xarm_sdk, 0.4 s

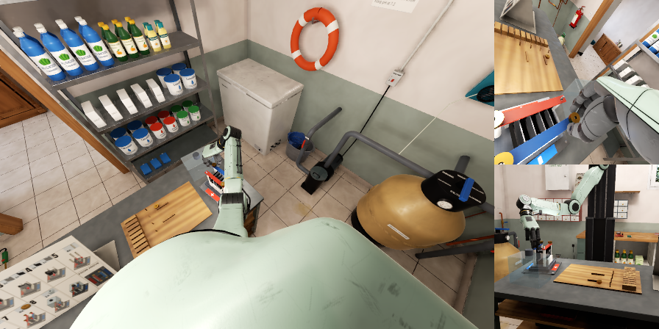R 623 -278 162, 0 0 -100, 75 67 0, 22, tips 19 34 149, 31 75 150, 8 76 150, -13 51 67. Base. Camera 84 -49 940, 43 -39 -82, -67 -74 0
arm.set_servo_cartesian([622.8, -277.9, 162.4, -179.9, 0.2, 131.8])
arm.set_gripper_position(161)
arm.move_thumb(18.8, 34.4, 148.6)
arm.move_index(31.0, 75.1, 149.7)
arm.move_middle(8.3, 75.6, 149.9)
arm.move_ring(-13.4, 51.2, 67.2)
base.move(0.0, 0.0, 0.0)

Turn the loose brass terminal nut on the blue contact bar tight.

arm.set_servo_cartesian([623.2, -277.7, 162.1, -179.9, 0.2, 131.8])
arm.set_gripper_position(210)
arm.move_thumb(18.8, 31.4, 148.6)
arm.move_index(30.7, 78.5, 149.7)
arm.move_middle(8.4, 79.2, 149.9)
arm.move_ring(-13.4, 50.2, 73.0)
